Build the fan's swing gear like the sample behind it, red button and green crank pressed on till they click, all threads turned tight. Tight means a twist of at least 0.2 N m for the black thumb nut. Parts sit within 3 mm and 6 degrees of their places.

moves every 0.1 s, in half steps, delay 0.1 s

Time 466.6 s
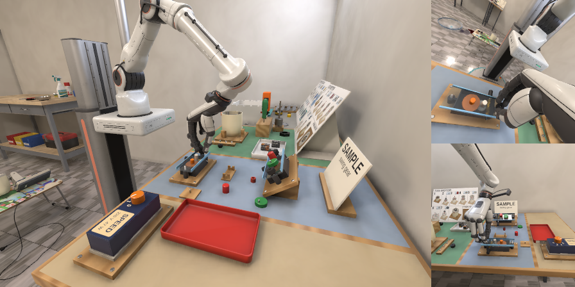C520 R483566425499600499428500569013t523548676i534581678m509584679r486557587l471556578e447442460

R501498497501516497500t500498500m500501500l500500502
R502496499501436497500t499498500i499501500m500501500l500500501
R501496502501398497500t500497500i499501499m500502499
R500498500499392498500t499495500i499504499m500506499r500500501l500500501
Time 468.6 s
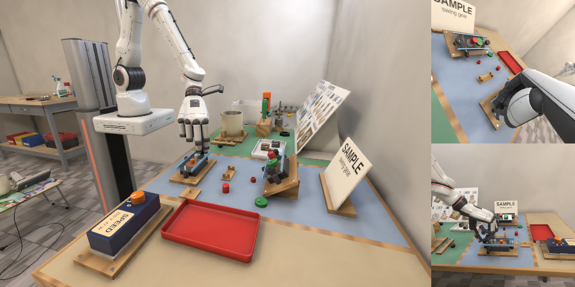C520 R483566426500600500506500400015t523546677i534582678m509583678r486557592l470556583e421419486

R499500498500582500500i498491497m500492497r500500496l501501496
R500500500500602500500t501517495r500500496l501501496
R500500500501606502500r500501496
R500500500501606502500t502517495r500501496l500501497
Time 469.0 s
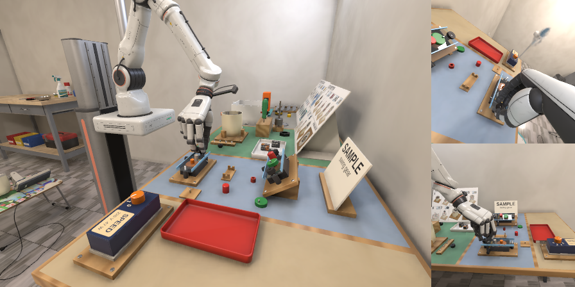C520 R483566426501600499448500415014t522547677i534581678m509583678r486557587l470556578e431423484

R501500497503606501500m499492496r500501496l500501497
R501500497503604501500
R501500497502604499500r499501496l500501497
R499500498502604499500
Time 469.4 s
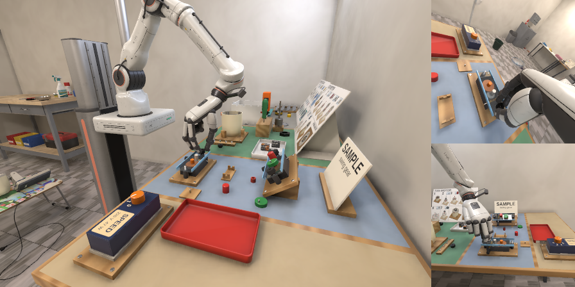C520 R484566425500600499403500477014t522548677i534581678m508584678r486558583l470558575e444433476

R499500498502606499500
R499500498502606499500t502515496m500491496r500502499l500501499
R498500496501606497500
R498498496501604497500
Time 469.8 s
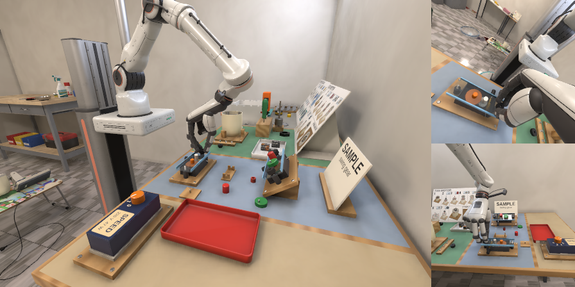C520 R483566425499600499416500554013t523548677i534582678m509584678r486559580l469559573e448441463

R498498496501596497500i498491497r499502499
R500498496501560497500
R501498497500522496500
hold
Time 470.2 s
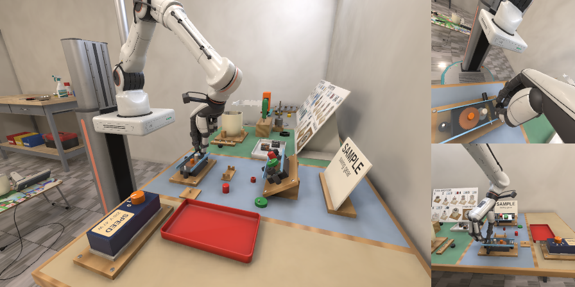C520 R483566425499600500458500591013t523548677i535582678m509584678r485561579l469559572e443442455

hold
Rt500511497i498492497m500493497
Rt500504499i499497499m500498499
Rt500499500i500501500m500501500
Rt500499500i500501500m500501500
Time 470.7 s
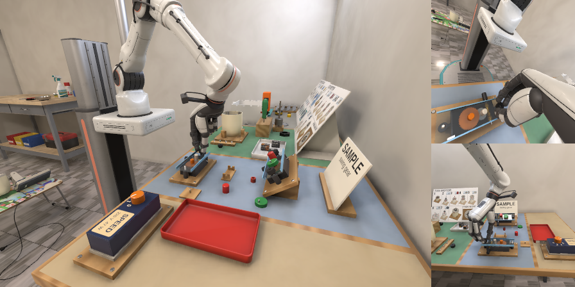C520 R483566425500600500458500591015t524548677i535583679m509584678r485561579l469559572e442441455

Rt500498500i500501500m500501500
Rt500497500i500502500m500502500
Rt499494500i499506500m500505500r500499502l500499502
R497500499500500500500t498496500i499508499m500507499r500500505l500500504
Ri499508499m500505499r500498505l501497507
